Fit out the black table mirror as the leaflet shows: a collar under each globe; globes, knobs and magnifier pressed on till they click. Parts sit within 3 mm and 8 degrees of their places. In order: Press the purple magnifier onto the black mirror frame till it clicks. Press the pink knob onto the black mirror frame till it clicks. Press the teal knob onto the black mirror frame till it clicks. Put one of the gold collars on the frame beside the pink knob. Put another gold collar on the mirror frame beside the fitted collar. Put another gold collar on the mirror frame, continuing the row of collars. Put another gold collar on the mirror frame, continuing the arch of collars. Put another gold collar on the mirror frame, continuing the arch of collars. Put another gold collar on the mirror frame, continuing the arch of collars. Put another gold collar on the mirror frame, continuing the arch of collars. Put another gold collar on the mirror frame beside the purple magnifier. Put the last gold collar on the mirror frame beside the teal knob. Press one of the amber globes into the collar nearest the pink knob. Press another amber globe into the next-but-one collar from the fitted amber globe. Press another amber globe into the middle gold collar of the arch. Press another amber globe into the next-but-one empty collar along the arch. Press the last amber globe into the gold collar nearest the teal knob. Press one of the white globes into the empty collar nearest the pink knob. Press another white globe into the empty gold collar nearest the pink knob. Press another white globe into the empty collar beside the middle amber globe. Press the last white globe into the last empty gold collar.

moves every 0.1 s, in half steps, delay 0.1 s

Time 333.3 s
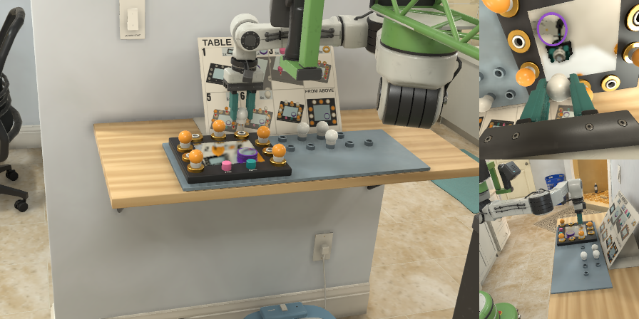C525 R509656654501600500404500472033e595589638

R420516434
R420518434e428510496
R420520434e421510492
R423522437e424514489
R439524449e438516489
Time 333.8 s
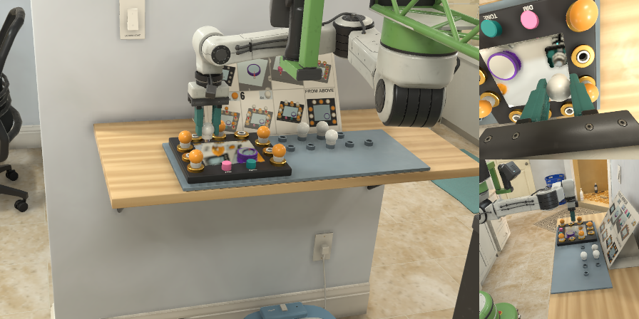C525 R487661636501600500404500472033e575593637

R458522462
R478518482
R492510494
hold
hold
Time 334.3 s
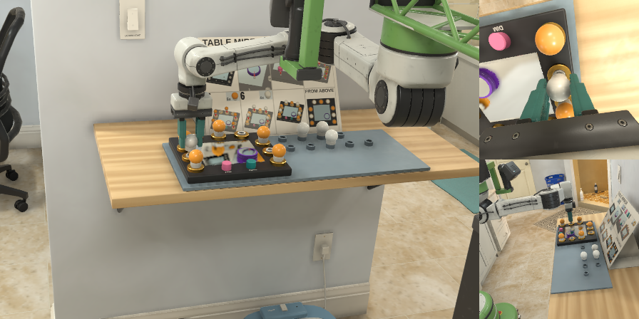C525 R479666629500600500404500472033e564596635

hold
R500502500
R500504500
R500508500
R500512500
R500518500
R500520500
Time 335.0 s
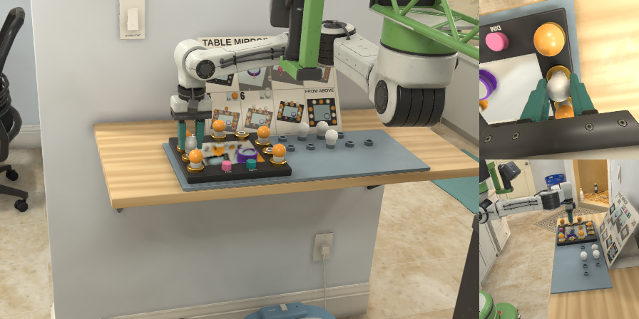C525 R479668629500600500404500472033e564597635

R500518500
R500520500
R500522500
R501522502
hold
hold
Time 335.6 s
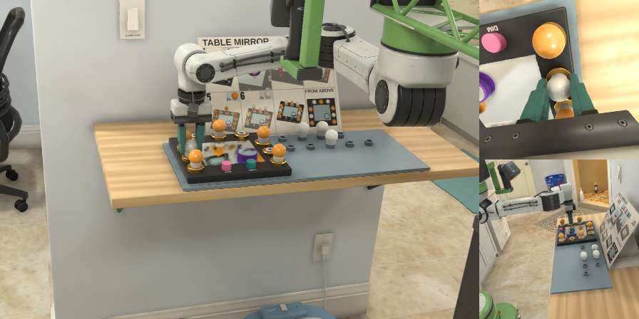C525 R479669629500600500404500472033e564599635

R500510500
R500498500
R500496500
hold
hold
R500496500500500500511
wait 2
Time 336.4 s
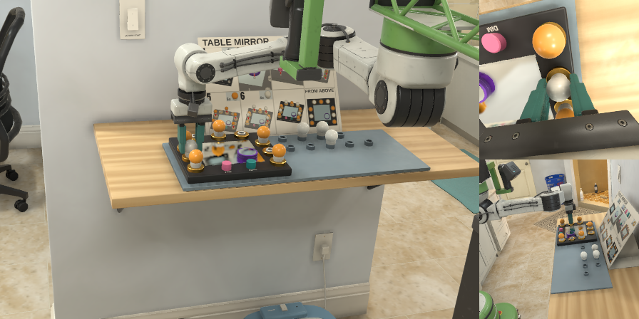C525 R479669629500600500404500472033e564599635

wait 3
R500500500
hold
hold
R500476500
R502450501e506462500
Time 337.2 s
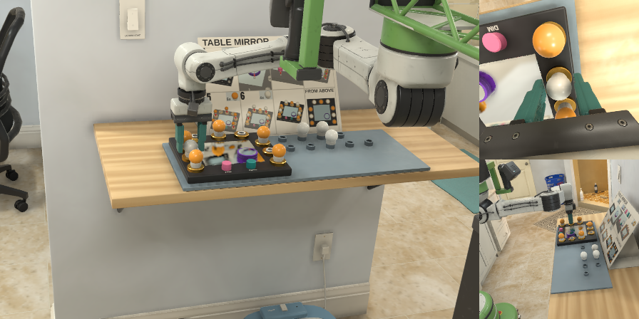C525 R479669630500600500404500472044e564599635

R512426507
R526418517
R548434536
R569462550e570476511
R582484559e580484510
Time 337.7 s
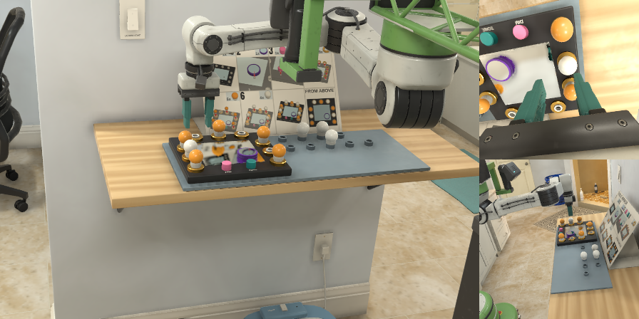C525 R485652634500600500404500472044e571589636

R585498561
R585508561
R585510561
R585510561e574504497
R585510561e571502494
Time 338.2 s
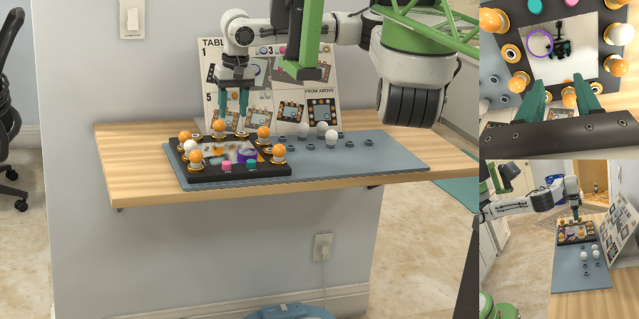C525 R507651650500600500404500472044e592589638

R585510561e564502491
R585512561e564508490
R585512561e557510489
R583512561e553510489
R583514561e549510488
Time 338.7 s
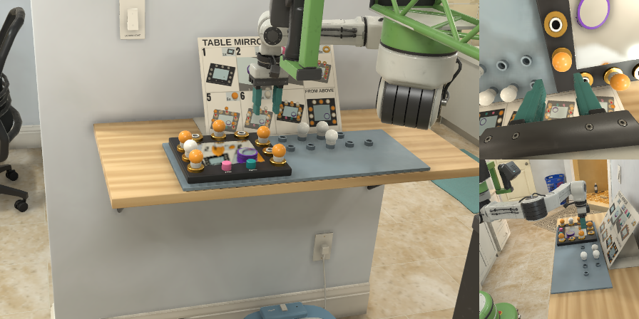C525 R530654666500600500404500472044e610590635

R585514561e544508487
R584522559e544514485
R577528555e536520487
R556534540e524520491
R532538524e510522497
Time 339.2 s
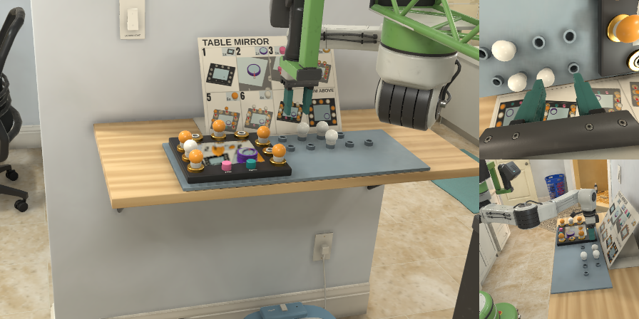C525 R552660682500600499404500472044e622594632

R514528511e502514499
R505514503
hold
R500502500
hold
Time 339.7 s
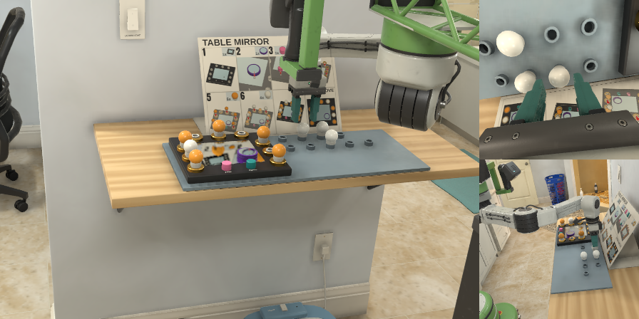C525 R556666685500600500404500472044e623597632

hold
R500518500
R499536498
R499542498
R500532500500500500460
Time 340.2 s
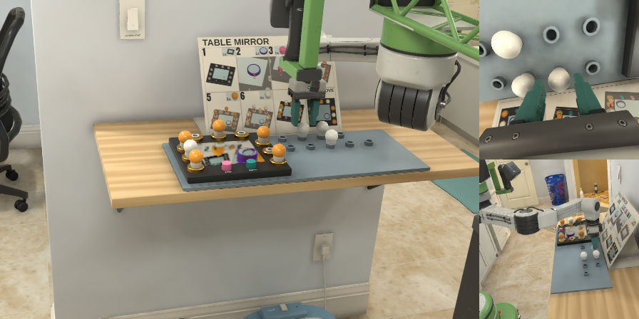C525 R556670685500600500404500472044e623600632

R500520500500500500460
R500508500500500500460
hold
hold
R499498498500500500462
